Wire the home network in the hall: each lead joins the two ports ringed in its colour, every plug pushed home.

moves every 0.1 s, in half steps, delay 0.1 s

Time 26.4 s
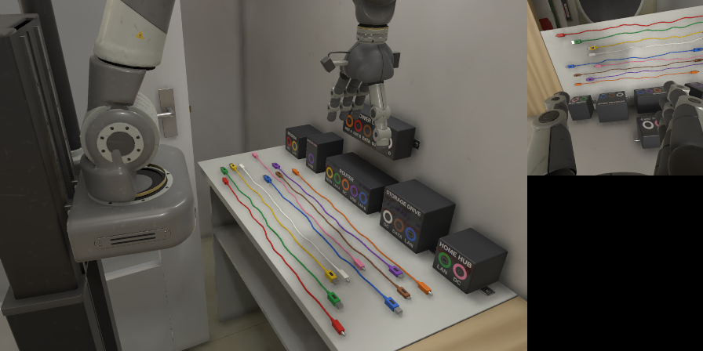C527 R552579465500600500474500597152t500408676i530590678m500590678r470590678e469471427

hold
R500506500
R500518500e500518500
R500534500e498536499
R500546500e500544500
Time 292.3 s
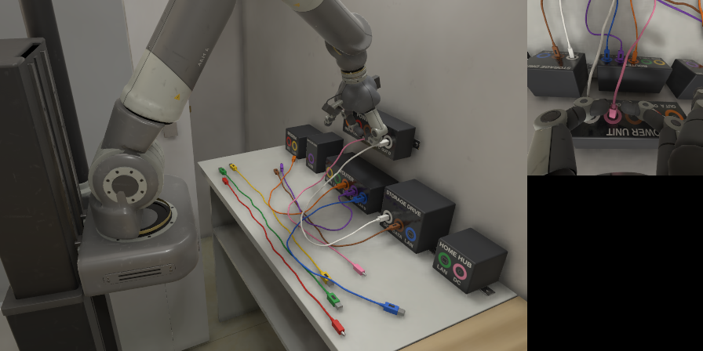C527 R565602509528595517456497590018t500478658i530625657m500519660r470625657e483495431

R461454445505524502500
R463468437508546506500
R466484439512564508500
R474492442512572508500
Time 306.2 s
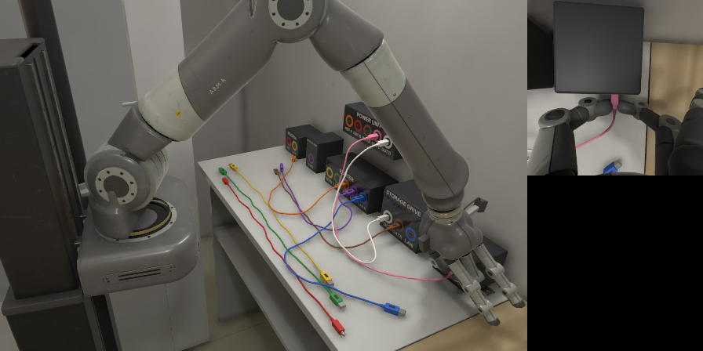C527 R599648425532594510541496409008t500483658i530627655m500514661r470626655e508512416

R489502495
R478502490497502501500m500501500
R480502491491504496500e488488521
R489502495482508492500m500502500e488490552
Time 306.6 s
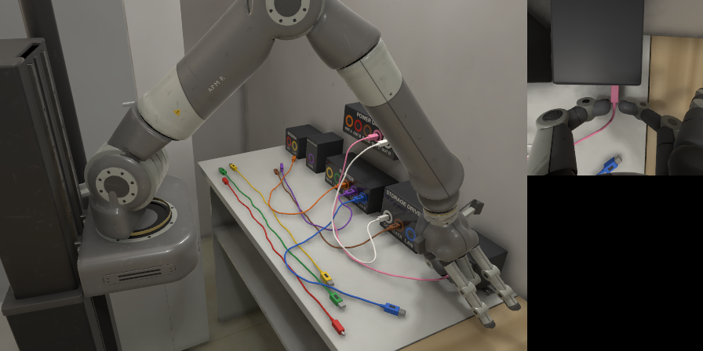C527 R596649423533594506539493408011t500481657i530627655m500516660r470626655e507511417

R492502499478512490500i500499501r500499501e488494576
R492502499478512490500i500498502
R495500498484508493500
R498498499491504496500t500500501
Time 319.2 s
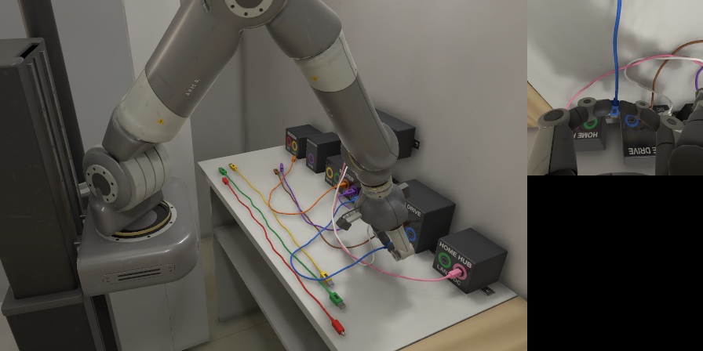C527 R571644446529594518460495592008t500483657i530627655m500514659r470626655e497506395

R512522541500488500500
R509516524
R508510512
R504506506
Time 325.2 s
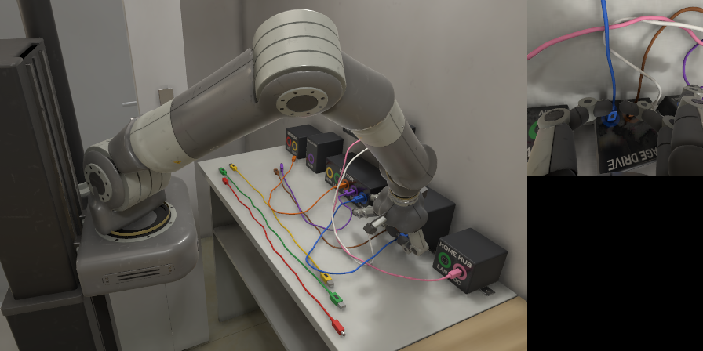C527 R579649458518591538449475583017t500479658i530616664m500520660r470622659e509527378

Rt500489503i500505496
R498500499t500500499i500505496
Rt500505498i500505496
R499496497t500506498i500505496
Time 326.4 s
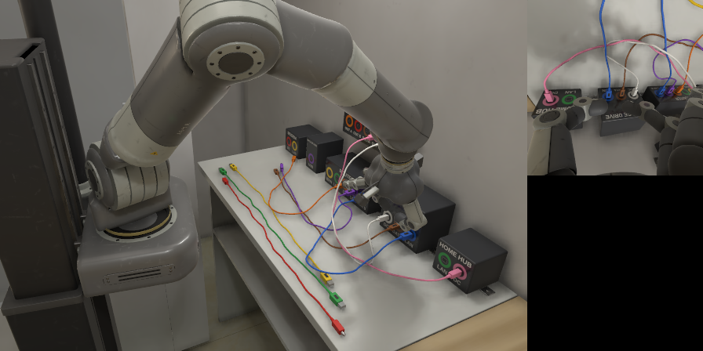C527 R568621449518591538449476582021t500476658i530623659m500521660r470622659e486511370

R418444516
R410460530
R408470539
R406476548499498502500
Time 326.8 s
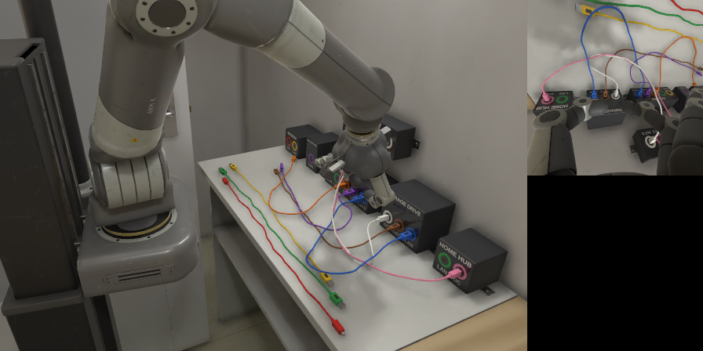C527 R548611454518591538449476583021t500476658i530623659m500521660r470622659e469501373

R415484558499490502500
R425494569497482501500
R439504582497474501500
R448512591496470500500
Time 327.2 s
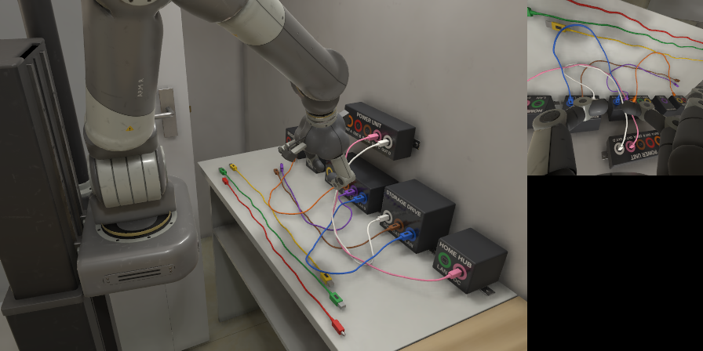C527 R531609469514592537439478576021t500476658i530623659m500521660r470622659e466496379

R458516589496468500500e550494553
R465516583496468500500
R469514578496468500500
R470514576494468499500e569518538
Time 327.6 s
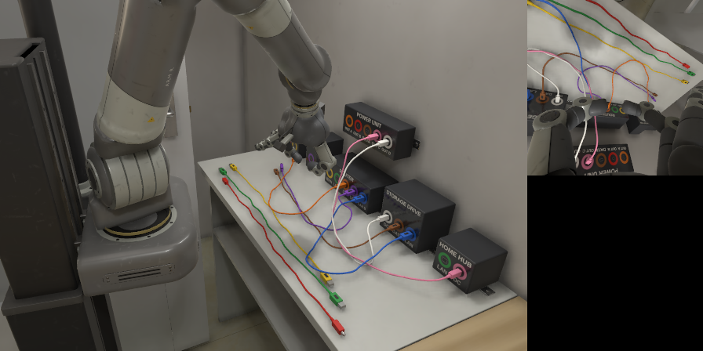C527 R523613488505593535422481560021t500476658i530623659m500521660r470622659e477496391

R469516578495466498500e581532530
R468516580495464496500e579534540
R466516581495462496500e569530557
R467518584494462495500
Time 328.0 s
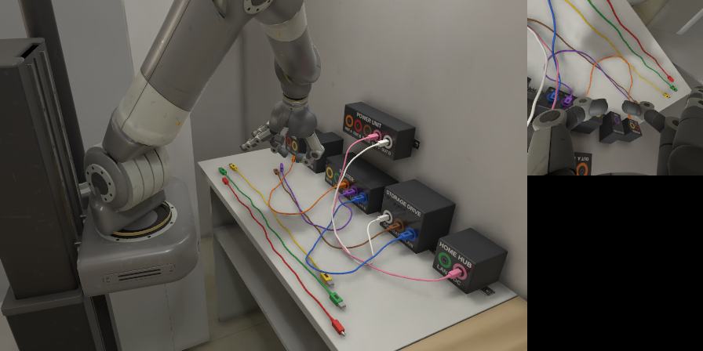C527 R515617506498595531408486537021t500476658i530623659m500521660r470622659e494502401

R468520585494464495500
R472524586495464496500
R480532588495462496500
R488542589496462494500
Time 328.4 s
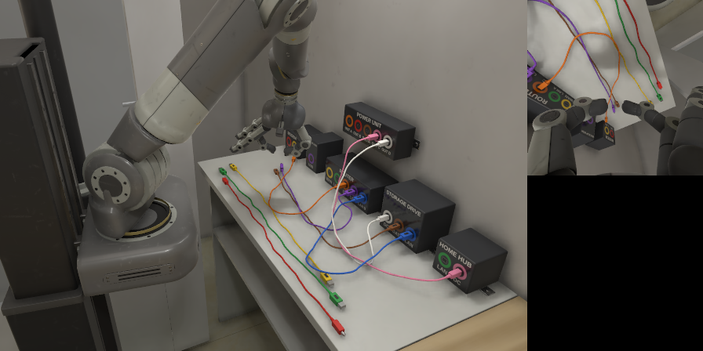C527 R509623525493597525401490510021t500476658i530623659m500521660r470622659e506510421

R495550590496464494500
R502554589498468495500
R507556587499472493500
R507554578501478494500
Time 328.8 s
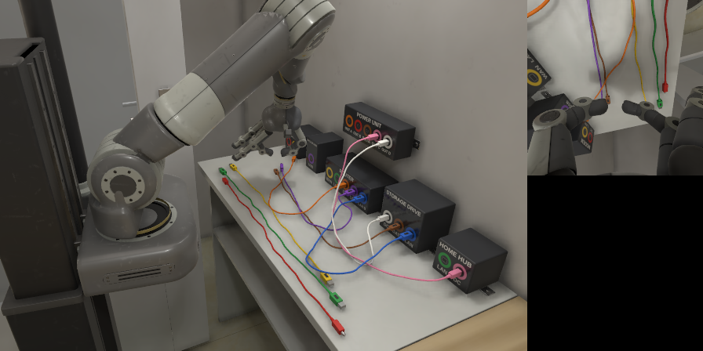C527 R509635545491598519401494484021t500476658i530623659m500521660r470622659e514524442

R504546568502486496500
R507536553501492498500
R506524540
R504516526
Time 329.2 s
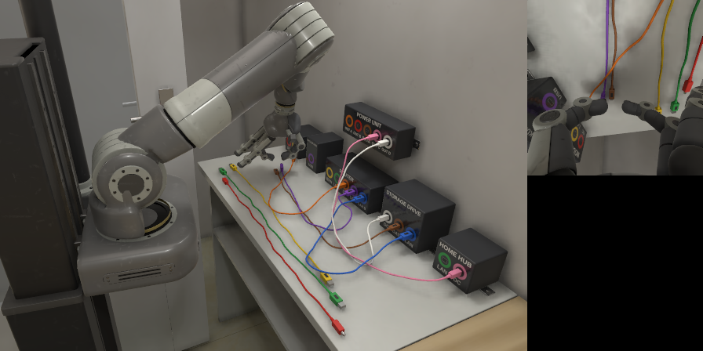C527 R510644557491598518403495476021t500476658i530623659m500521660r470622659e516534455

R501508512
R502502505
hold
hold
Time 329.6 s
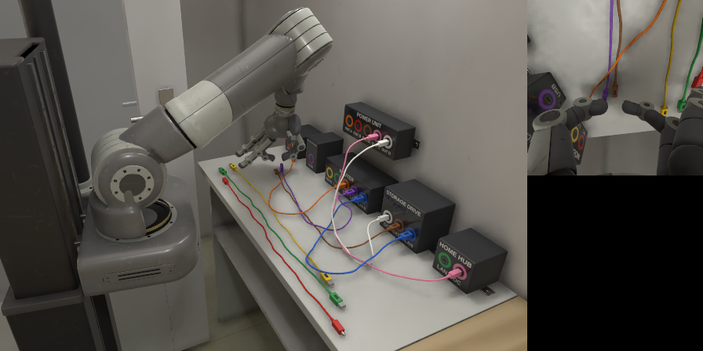C527 R511645559491598519403496477021t500476658i530623659m500521660r470622659e516535457

hold
R510500511500520500500t500501499i500502498m500498499r500502498e498502505
R520500524500540500500t500504498i500499500m500494497r500500499e491500516
R521500527500548500500t500502499i500501498m500497499r500502498e486496522
R520498524501552498500t500500501i500505496m500501501
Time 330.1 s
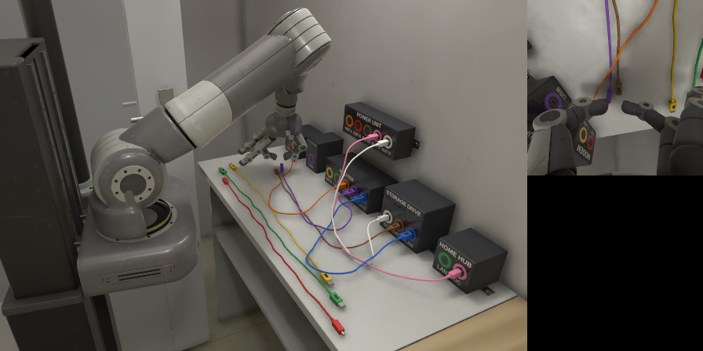C527 R514645563495598520400496497016t500478657i530620661m500518658r470620661e514535460

R519500522501554498500t500499501i500503497m500503502r500503497
R517500521500554500500i500503497r500503497
R519500522500554500500i500505496r500505496
R521498522501552498500i500503497r500505496
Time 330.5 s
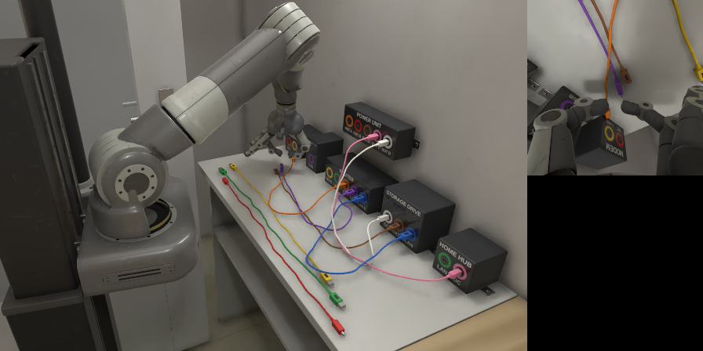C527 R518645568503598520407496538018t500478658i530619662m500520660r470618662e509533466

R517498521501544498500i500504497r500505496
R513500519500532500500i500505496r500504496
R509500513500520500500i500505496r500502498
R506500505500510500500r500503497
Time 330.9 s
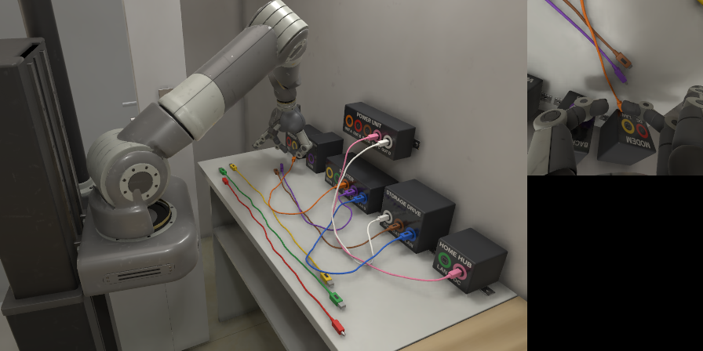C527 R522645572510598518423496564018t500478658i530623659m500520660r470622659e505534472

hold
R500500500i500501499
hold
hold
hold
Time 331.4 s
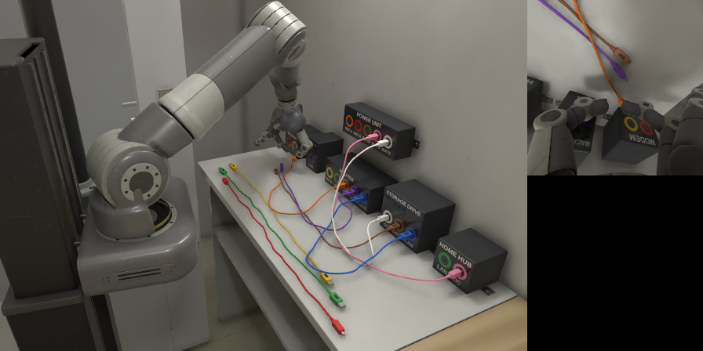C527 R522645573510598518425496566018t500478658i530623658m500520660r470622659e505534472

R502520501
R504540502
R504550502e514532508
R504544502
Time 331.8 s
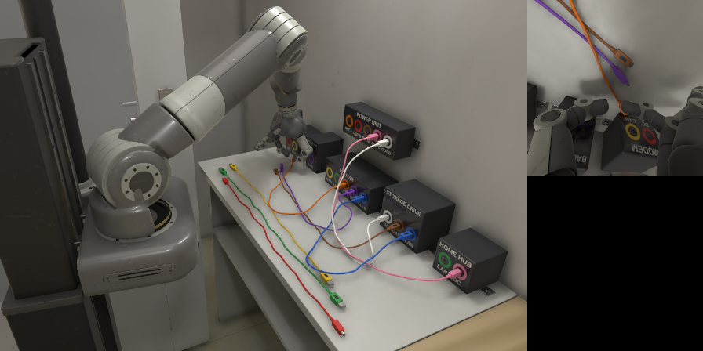C527 R523652573510598518425496566018t500478658i530623658m500520660r470622659e507538474

R502534501
R499522502
R500512500503498499500
hold
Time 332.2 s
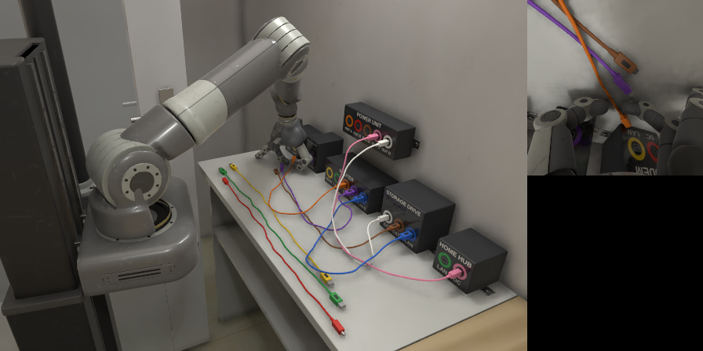C527 R523658573510598519424496565018t500478657i530623658m500520660r470622659e508541475

R501502498500500500500
hold
Rt500503501m500496500r500503498
Rt500504501m500495500
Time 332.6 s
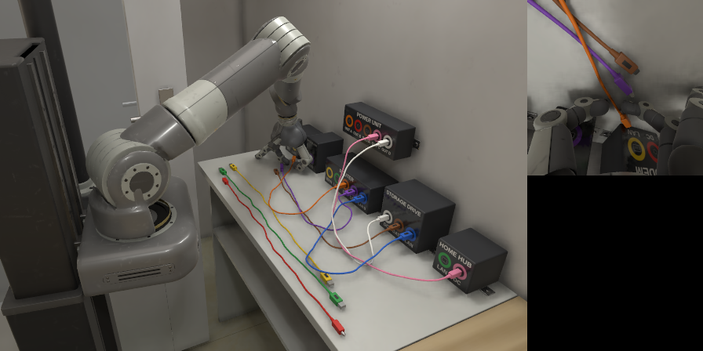C527 R523658573510598518424496565017t500479657i530623658m500519660r470623659e508541475

Rm500495500
Rt500503501m500495500
Rt500503500m500495500
Rt500503500m500495500
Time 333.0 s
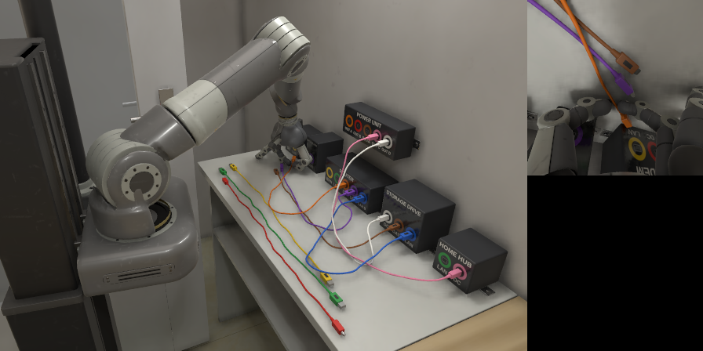C527 R523658573510598518424496565006t500483658i530623658m500513660r470624657e508541475

Rt500504500m500495500
Rm500495500
Rt500504501m500495500
Rt500504501m500495500
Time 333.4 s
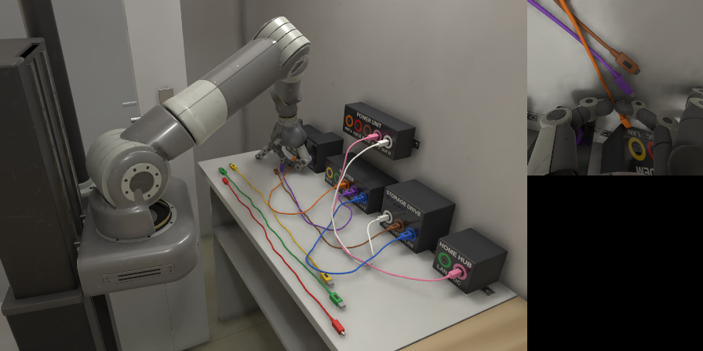C527 R523658573510598519424496565000t500486658i530623658m500508660r470625657e508541475

Rt500504500m500495499
Rt500502498i500501499m500495497
Rt500508495i500498501m500486491r500495505
Rt500513492i500495504m500479485r500493506
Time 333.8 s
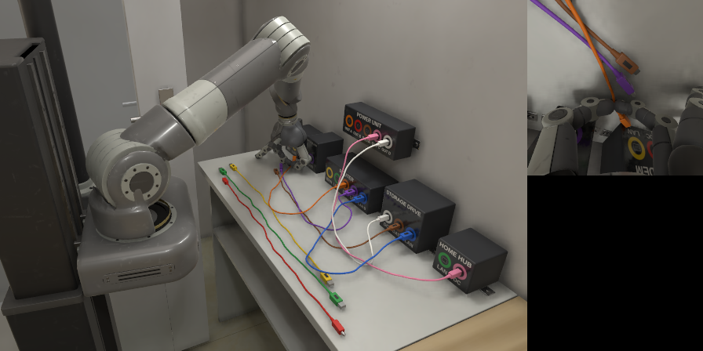C527 R523658573510598519424496565000t500487658i530622660m500507661r470624657e508541475

Rt500514491i500492506m500476483r500493506
Rt500514491i500492506r500490508
Ri500492506r500494505
Ri500493505r500495503
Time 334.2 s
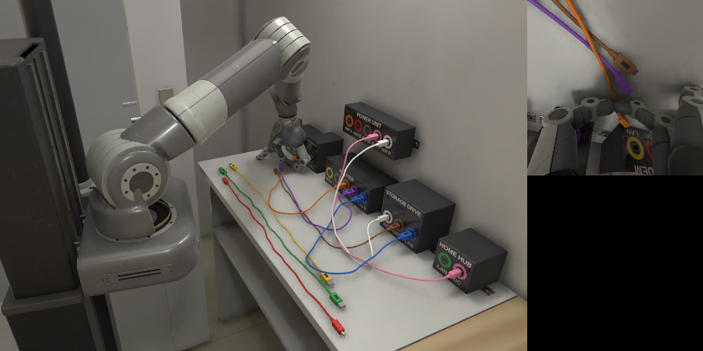C527 R522657574509598519424494565000t500488658i530615665m500507661r470612668e508541474

R503504497t500514491i500493505
Rr500497502
Rr500494504
hold
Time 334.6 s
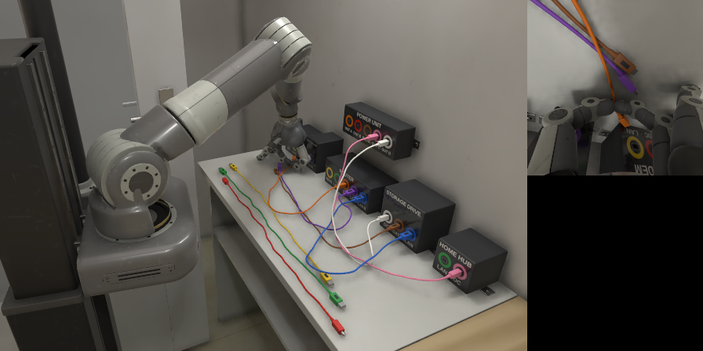C527 R522657574508598520424493565000t500488658i530614666m500507661r470607671e508541474

Ri500505496r500506495
Ri500509493r500510493
Ri500509492r500512492
Ri500510491r500513490
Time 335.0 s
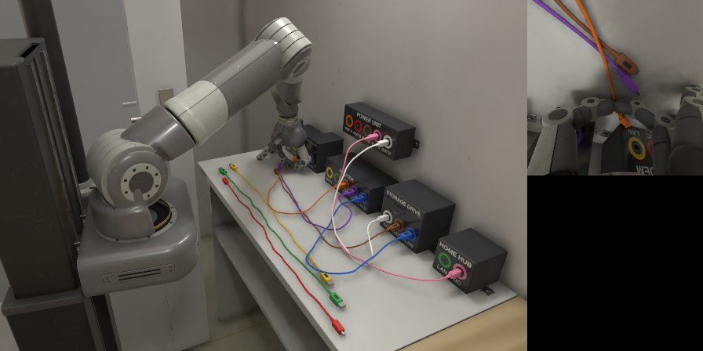C527 R523658573509598519424494565000t500488658i530619662m500507661r470614666e508541474

Ri500505495r500510492
Ri500502498r500505496
Ri500499500r500505496
Rr500505496
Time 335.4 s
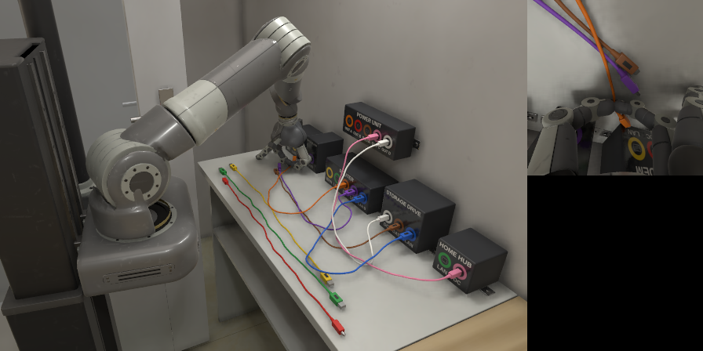C527 R523658573510598519424495565000t500488658i530619662m500507661r470623659e508541475

Ri500501499
hold
hold
R497486497
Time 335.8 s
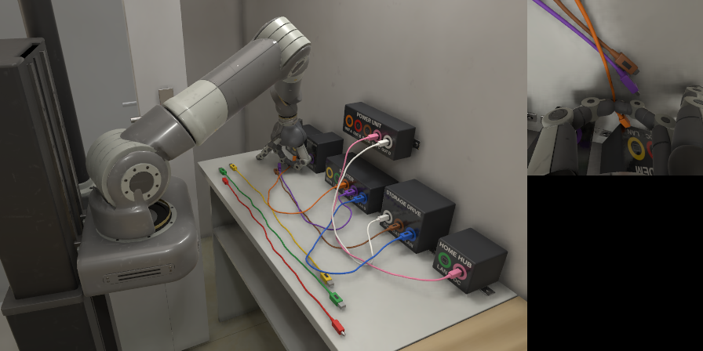C527 R523658573510598519424495565000t500488658i530619662m500507661r470626655e508541475

R493466492
R481448494i500505495
R468442494500496500500i500507494
R457448498500476500500i500505496
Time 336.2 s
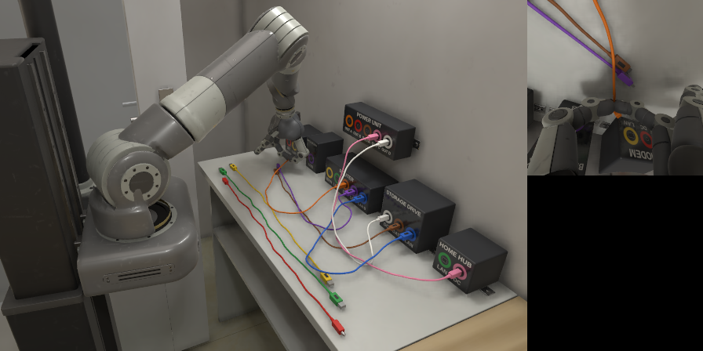C527 R518648572510598519423495564000t500488658i530618663m500507661r470626655e505534472

R454460499498456499500i500505496
R455474502498446499500i500505496
R456486504499444502500i500505496
R458498505499444502500i500504496
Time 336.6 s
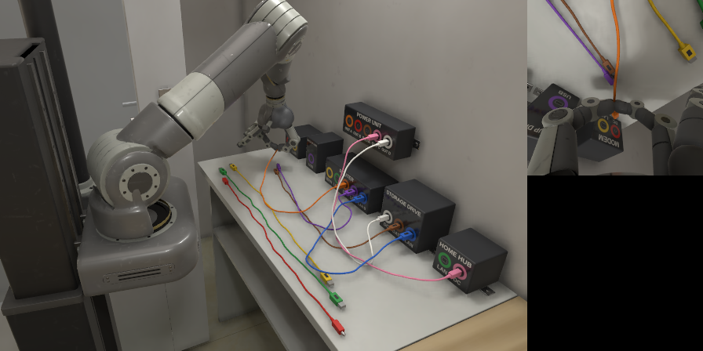C527 R508641572503598521405496530000t500488658i530624658m500507661r470626655e506531469

R458504505500444500500
R457506507500444500500i500503497e516526503
R456506509500446500500
R454510510500448500500
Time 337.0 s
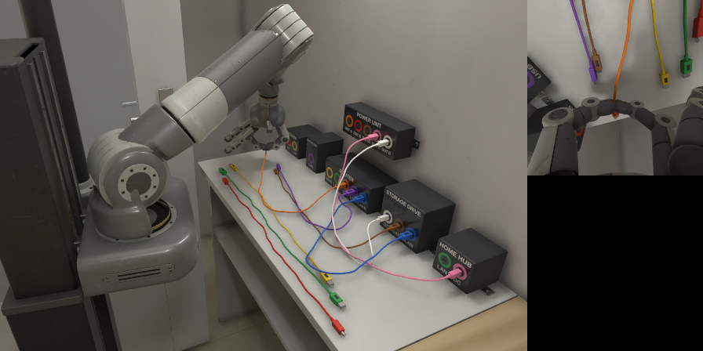C527 R499642574494598520401496488000t500488658i530625657m500507661r470626655e509536469

R448510509500452500500
R456506509500472500500
R469506506
R481504503499500502500
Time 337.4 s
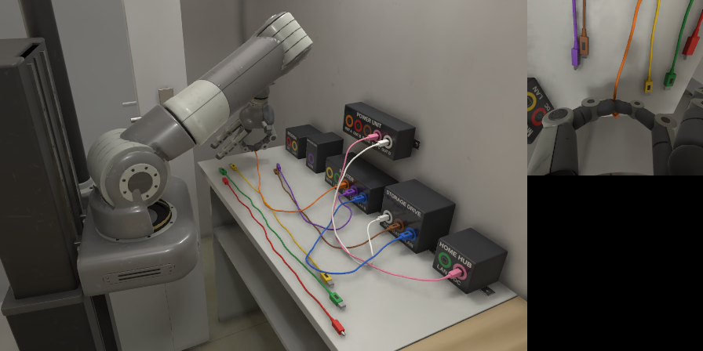C527 R489644576490598518406496465000t500488658i530626656m500507661r470626655e508539473

R491502500
hold
hold
R500498500
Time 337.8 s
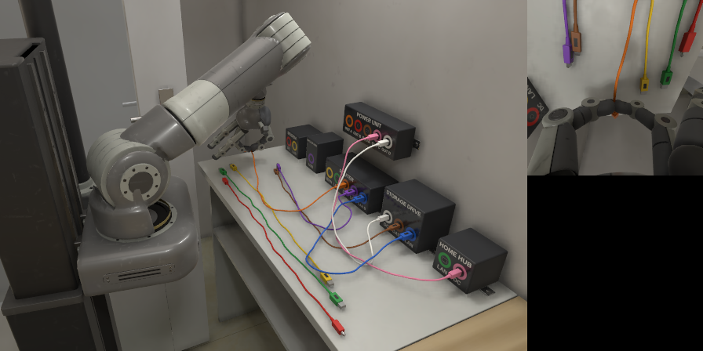C527 R488645576489598518406496466000t500488658i530626656m500507661r470626655e508539473

hold
hold
R500500500
R501502498
